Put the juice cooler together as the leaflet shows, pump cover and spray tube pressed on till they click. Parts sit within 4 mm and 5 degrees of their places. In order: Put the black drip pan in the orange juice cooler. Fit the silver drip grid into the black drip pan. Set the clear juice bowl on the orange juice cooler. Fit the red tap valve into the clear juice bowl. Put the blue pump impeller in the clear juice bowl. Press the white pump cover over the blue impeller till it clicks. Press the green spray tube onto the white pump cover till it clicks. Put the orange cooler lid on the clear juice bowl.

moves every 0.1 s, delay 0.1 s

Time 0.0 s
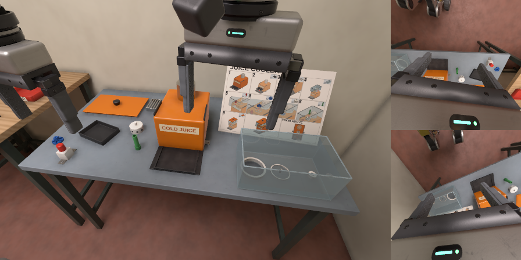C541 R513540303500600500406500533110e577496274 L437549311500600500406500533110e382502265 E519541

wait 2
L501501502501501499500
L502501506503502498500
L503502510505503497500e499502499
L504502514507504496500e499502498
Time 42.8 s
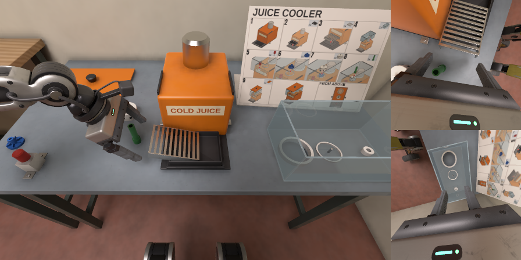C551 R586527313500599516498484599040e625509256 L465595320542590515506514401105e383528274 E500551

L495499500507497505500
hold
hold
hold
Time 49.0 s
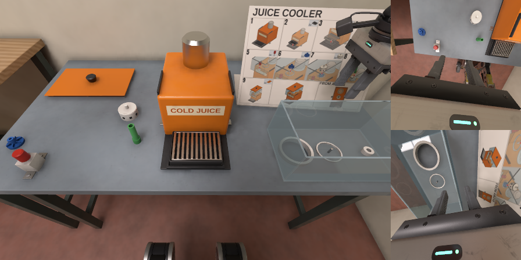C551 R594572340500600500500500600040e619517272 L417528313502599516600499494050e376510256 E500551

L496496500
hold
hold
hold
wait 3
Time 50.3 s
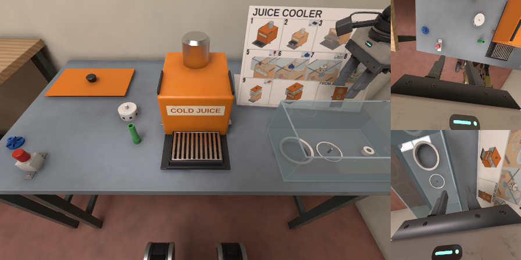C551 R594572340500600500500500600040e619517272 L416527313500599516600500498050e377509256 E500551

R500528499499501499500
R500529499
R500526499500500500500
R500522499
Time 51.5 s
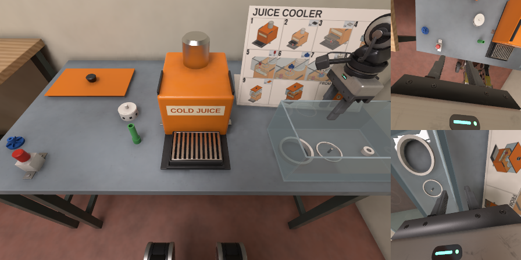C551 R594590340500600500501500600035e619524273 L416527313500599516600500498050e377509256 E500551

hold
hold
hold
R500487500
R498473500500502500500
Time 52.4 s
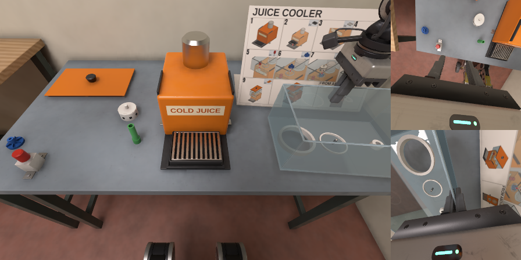C551 R590576339500600501511499599003e619519273 L416527313500599516600500498050e377509256 E500551

R474454497499518500500e490480508
R473455498499518501500e487480511
R472456499499518501500
R472458499499518500500
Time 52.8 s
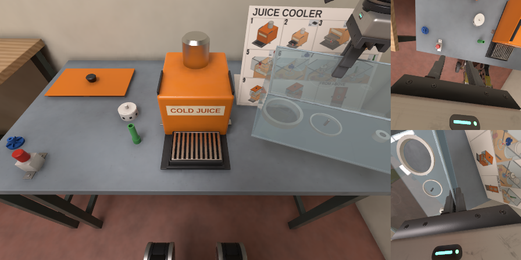C551 R580556338501600501538499592003e615511276 L416527313500599516600500498050e377509256 E500551

R471460501499518500500
R470463502499519501500
R468466503499518501500
R468468504499518501500
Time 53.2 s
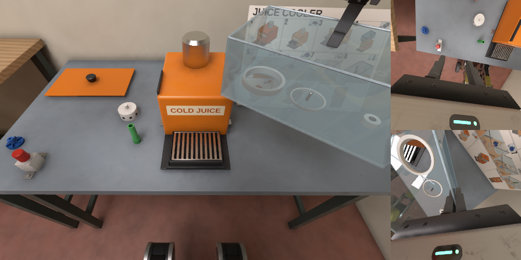C551 R567540339501600501563498578003e607502281 L416527313500599516600500498050e377509256 E500551

R467472505500518501500
R467475506500518502500
R467479507499518502500e471484511
R467483508499518501500e470485511
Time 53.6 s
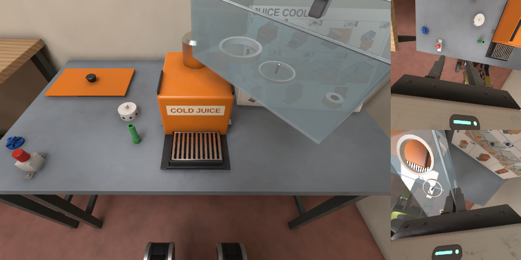C551 R554528341501600501582498558003e596495287 L416527313500599516600500498050e377509256 E500551

R466489510500518501500e470489511
R467493511500518502500
R468496511499518502500
R468499510499518502500
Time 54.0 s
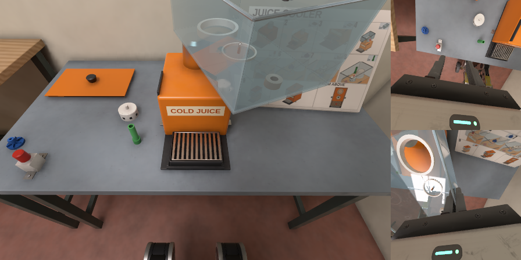C551 R539524345501600501595498532003e583490292 L416527313500599516600500498050e377509256 E500551

R469503510500518501500
R472506510500516501500
R479509508500512502500
R487510505500507502500
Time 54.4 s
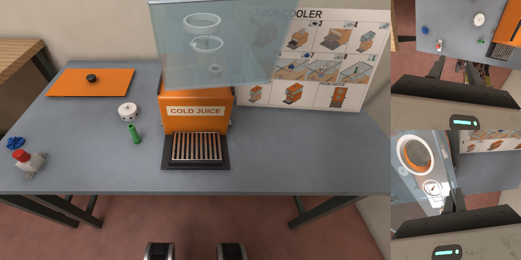C551 R527526350502600500600498506003e570490296 L416527313500599516600500498050e377509256 E500551

R495506502
R498501500500500502500
R500498499500500503500
hold
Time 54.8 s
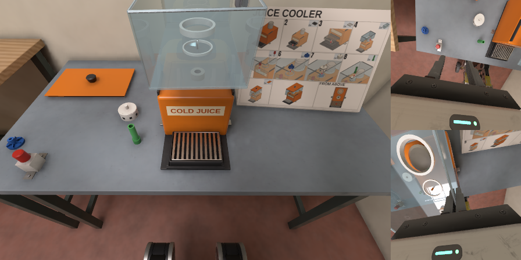C551 R523529351502600500600498500003e567492297 L416527313500599516600500498050e377509256 E500551

R500498500500500503500
hold
R499498499
R498500497500499503500
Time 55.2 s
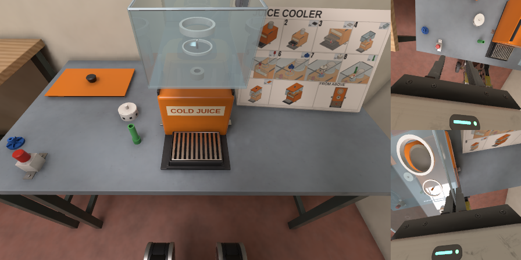C551 R523529351500600500600500499003e568492297 L416527313500599516600500498050e377509256 E500551

R496502496
R497505497499500503500
R499508499
R500514500
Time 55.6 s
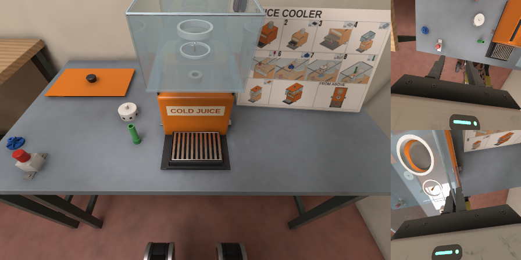C551 R522531350499600500600501500003e569492297 L416527313500599516600500498050e377509256 E500551

R500519500
R499522500
R498523500
R499520500
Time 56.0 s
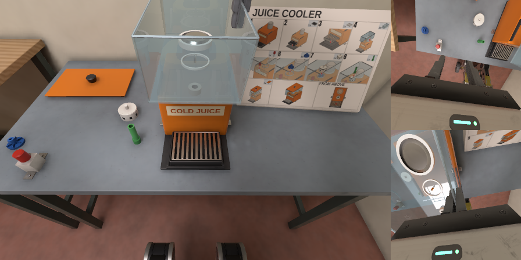C551 R523539350499600500600501500003e572496299 L416527313500599516600500498050e376509256 E500551

R499517500
R499510500
hold
hold
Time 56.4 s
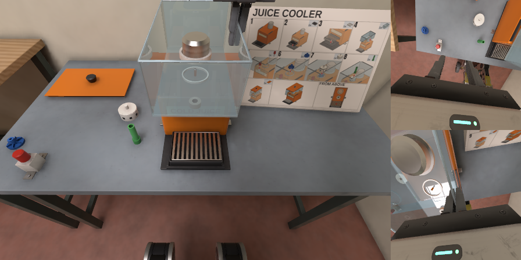C551 R522547350499600499600501500003e573499299 L416527313500599516600500498050e377509256 E500551

hold
hold
hold
R498496499
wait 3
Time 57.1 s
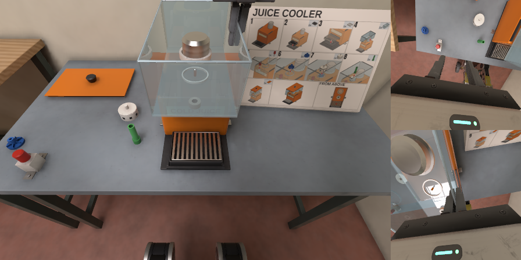C551 R522547350499600499600501499003e573499299 L416527313500599516600500498050e377509256 E500551

R500499500
R500500500
R500503500
R500506500
R500508500
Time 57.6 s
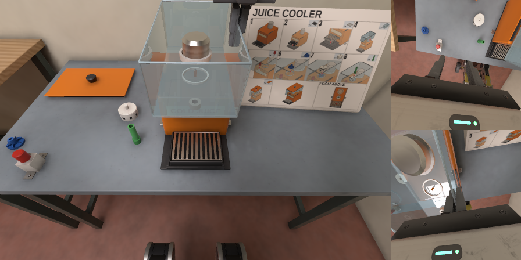C551 R522547350499600499600501500003e574499300 L416527313500599516600500498050e377509256 E500551

R499508500
R499507500
R498505500
hold
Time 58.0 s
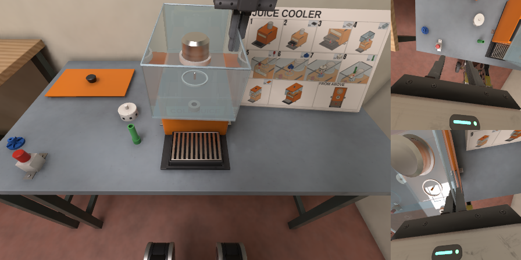C551 R523550350496600499600504499003e575501300 L416527313500599516600500498050e376509256 E500551

hold
R498498500500499500500
R498493500500499501500
R498489500
R498488500501499501500
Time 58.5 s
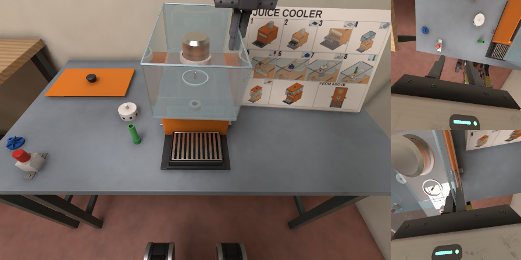C551 R523549350497600499600503499003e575500300 L416527313500599516600500498050e377509256 E500551

R498489500501499501500
R499491500
R499495499500500502500
R499500499500500502500
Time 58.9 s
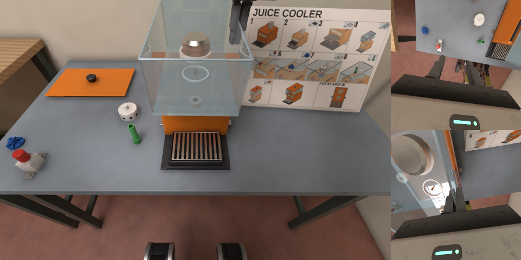C551 R523546350499600499600501500003e574499299 L416527313500599516600500498050e377509256 E500551

hold
hold
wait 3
R500499500
R500501500
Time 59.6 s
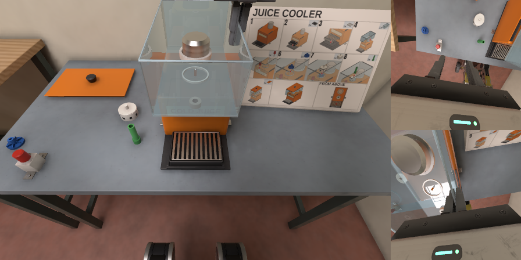C551 R523546350499600499600501500003e574499299 L416527313500599516600500498050e377509256 E500551

R500504500e500498500
R500506500e501500500
R500507500
R500508500
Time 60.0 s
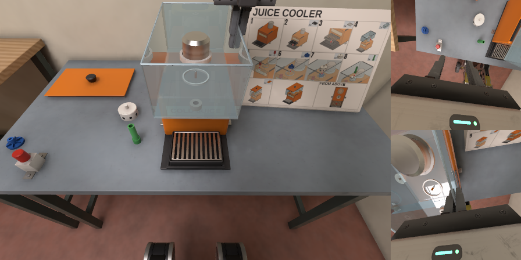C551 R523548350499600499600501500003e574498299 L416527313500599516600500498050e377509256 E500551

R500504499
R499501499
hold
hold
R499501500500500500523 L496511500497500500500
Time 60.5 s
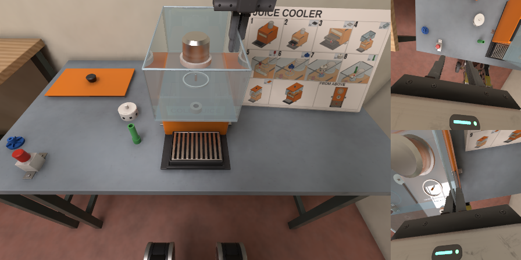C551 R523550350499600499600501500003e575499300 L416527313500599516600500498050e377509256 E500551

R499498500 L491523499494500500500
R500488500 L485535499491499500500
R502475500 L482542499490499500500
R504464498 L481546499489500500500
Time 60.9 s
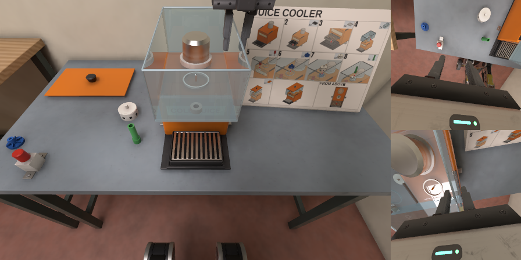C551 R523548350499600499600501500026e574499299 L412535313500600508600500498050e376513255 E500551

R509460494501500500500 L480547499488500500500e497510496
R523470486502500500500 L480547499488500500500
R538484478503500500510 L481546499489500500500
R545492474504500500500 L481546498489499501500
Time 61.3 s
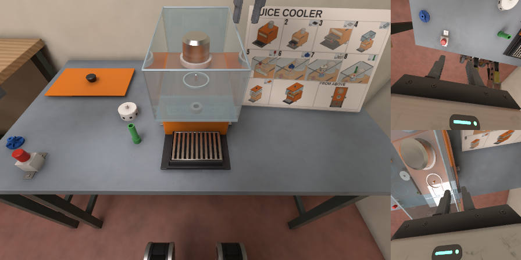C551 R528534347499600501600501500026e577493296 L404555313501600491600499499050e374517254 E500551

R545493474505501499521 L480546498489499501500
R545493474505501499500 L481545499489500500500
R545494474505501500517 L483541500490500500500
R546495474504500500500e540506465 L486532500492500500500
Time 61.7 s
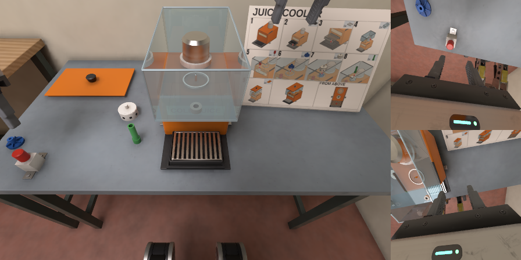C551 R547530336499600508600501499052e598492284 L395575312500597474600499499050e375521257 E500551

R546495473503500499511 L490522499494500501500
R545495473502500499500 L495511499
R545496474502501500500 L499504500
R544496474
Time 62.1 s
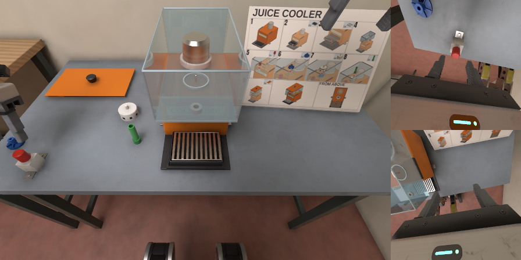C551 R566529325500599514600501499080e614497268 L391586312500594465600500500050e376523261 E500551

R540496475501500499500
R531496481
R522498487
R512499493
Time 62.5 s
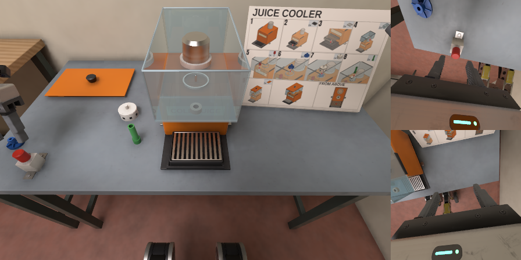C551 R583527315500599516600500499080e623505256 L391586312500594466600500500050e376523261 E500551

hold
hold
hold
hold
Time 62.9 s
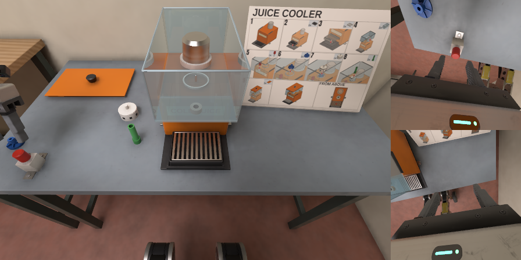C551 R586527313500599516600500499080e625507254 L391586312500594466600500500050e376523261 E500551

hold
R501501501
hold
hold
hold
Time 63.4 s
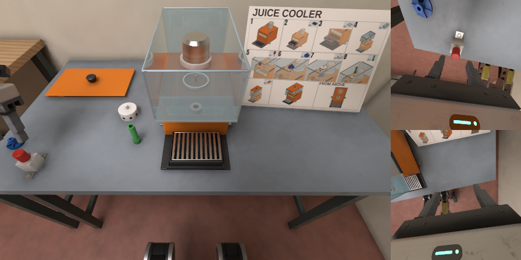C551 R586527313500599516600500499080e625507254 L391586312500594466600500500050e376523261 E500551

L501509497500500499500
L501519494
L501523492
L501522493
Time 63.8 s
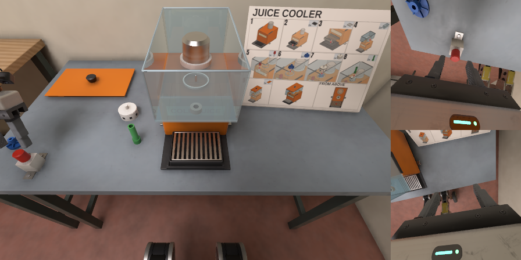C551 R586527313500599516600500499080e625507254 L391591310500594466600499500050e376524260 E500551

L500518494
L500514495
L500507497
hold
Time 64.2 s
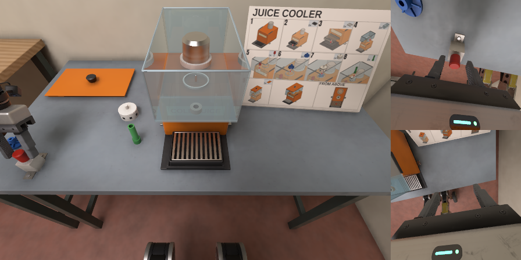C551 R586527313500599516600500499080e625507254 L392598308500594465600499500050e375526259 E500551

L500500500
L500500500500500500460
hold
hold
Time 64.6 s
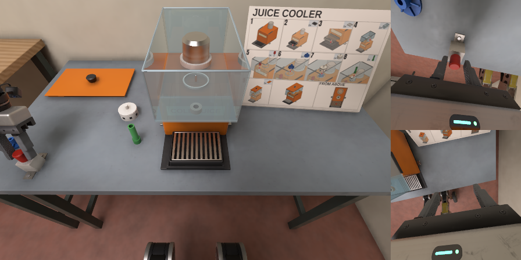C551 R586527313500599516600500499080e625507254 L391598308500594466600500500026e375527259 E500551

hold
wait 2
L501488500
L501476500
L501468500
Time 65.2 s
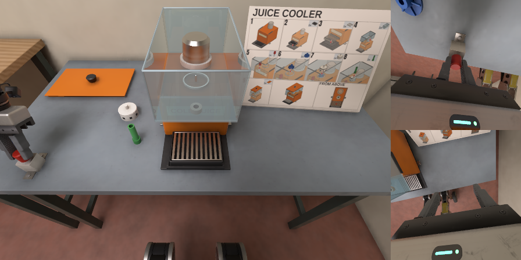C551 R586527313500599516600500499080e625507254 L391597307500594465600500500024e375526259 E500551

L504466499e499491495
L516467495e499491495
L528469491e500492498
L537470488
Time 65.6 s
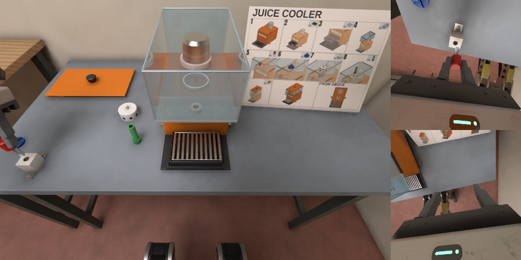C551 R586527313500599516600500499080e625507254 L394583307501594466600499500024e374523256 E500551

L542468488
L544467489
L545467490
L545466493
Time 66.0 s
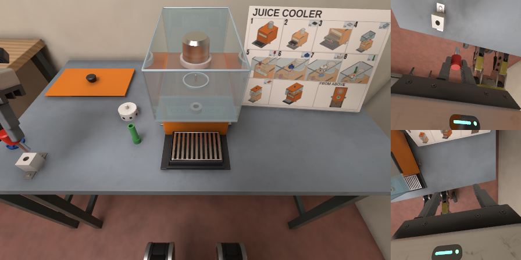C551 R586527313500599516600500499080e625507254 L411569302500594466600500500024e375520258 E500551

L545465495
L545465497e516476523
L544465499
L543464502
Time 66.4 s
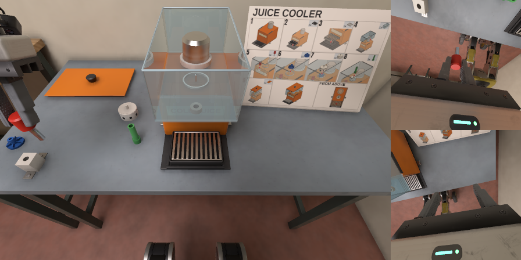C551 R586527313500599516600500499080e625507254 L430555299500594466600500499024e380512267 E500551

L543464505
L543465508
L543465511
L542466515e538469520
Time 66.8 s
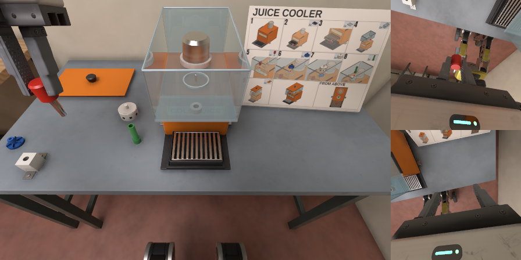C551 R586527313500599516600500499080e625507254 L449539301500594466600500500024e392501278 E500551

L541467519e542467516
L542471523e546472516
L542476526e550476514
L543484529501500500500e553483515
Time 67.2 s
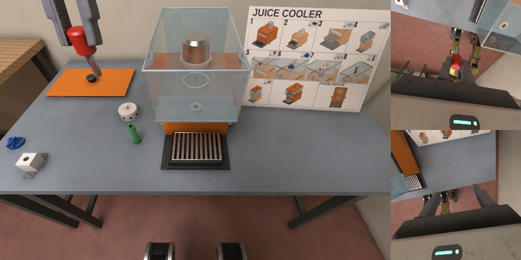C551 R586527313500599516600500499080e625507254 L467526309500594465600500500024e410489286 E500551

L544493529
L544510525
L543526517
L539538506
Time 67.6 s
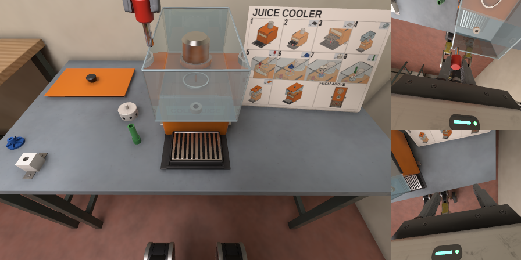C551 R586527313500599516600500499080e625507254 L485522320500594466600500500024e432485293 E500551

L533544498
L523546494
L514545494
L506537497
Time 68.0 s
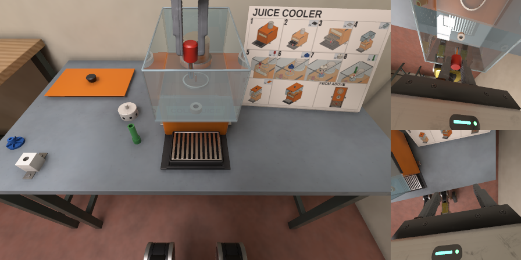C551 R586527313500599516600500499080e625507254 L500540321500594466600500500024e440492299 E500551

L502527499
L500515500e499503501
hold
hold
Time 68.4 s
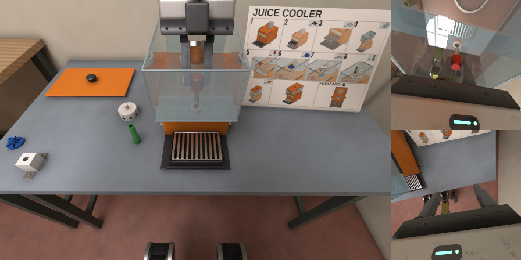C551 R586527313500599516600500499080e625507254 L501552320500594466600500500024e440496301 E500551

hold
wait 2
L500501501
L499504501499500500500
L499507501
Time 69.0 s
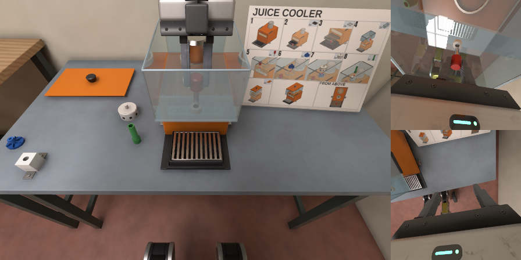C551 R586527313500599516600500499080e625507254 L501552320500594466600500500024e440496301 E500551

L500510500
L500514500
L500517500
L500515500
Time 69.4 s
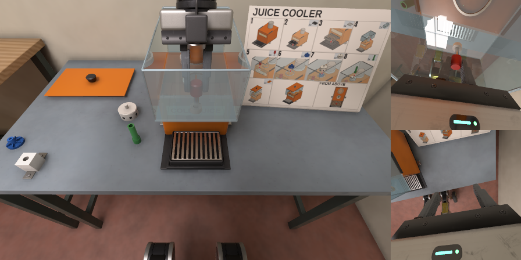C551 R586527313500599516600500499080e625507254 L501556320500594465600500500024e440498302 E500551

L500512500
L500510500
L500509500
L500506500
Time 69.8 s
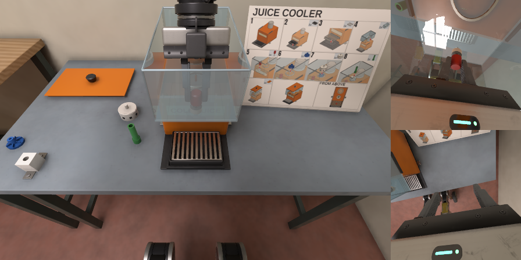C551 R586527313500599516600500499080e625507254 L501562320500594465600500500024e440501303 E500551

hold
hold
L500500500500500500517
L500498500
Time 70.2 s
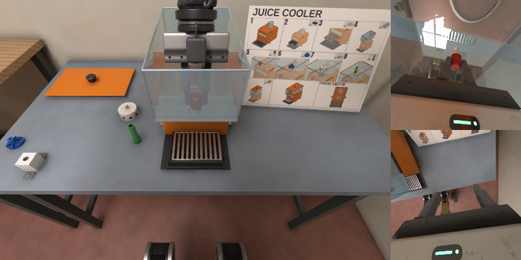C551 R586527313500599516600500499080e625507254 L501564320500594465600500500024e440501303 E500551

L500487500
L500473500
L500459500
L498451500
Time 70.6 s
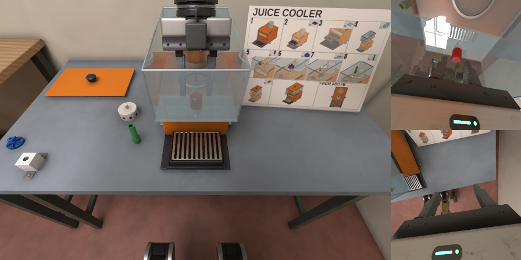C551 R586527313500599516600500499080e625507254 L501556320500594465600500500041e440499302 E500551

L491449499
L481454498501500500500
L466466497502500500500
L454479495503500501500e461486484
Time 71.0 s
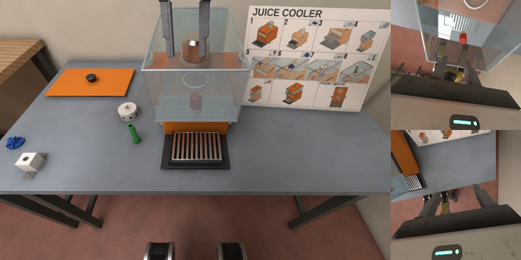C551 R586527313500599516600500499080e624507254 L496536320500594467600499500041e438491298 E500551

L447491493504500501500e453490481
L446499491505500500500e449496478
L447507489506500500500
L448512488506500500500
